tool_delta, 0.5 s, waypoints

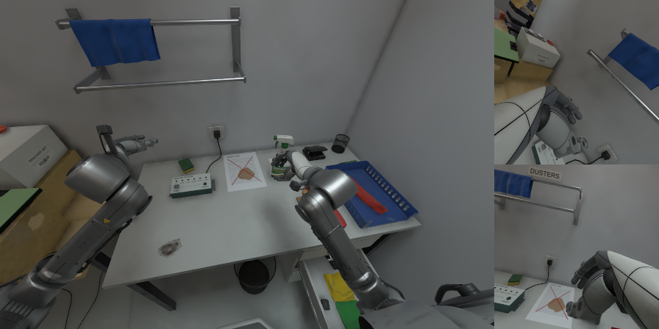R 104 452 452, -47 80 38, 1 -43 90, 33, tips 15 26 134, 25 76 135, 6 76 135, -11 76 131. L -312 330 461, 39 31 87, 92 -20 -34, 34, tips 14 -25 135, 25 -76 136, 7 -76 136, -11 -76 132. Base. Head -11 43. Camera 1476, 0 68 73, 100 0 0

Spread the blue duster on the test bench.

R628612484485545552501t499499500i500500500 L555448472493509506501t500500500i500501500r500500500 B500500500
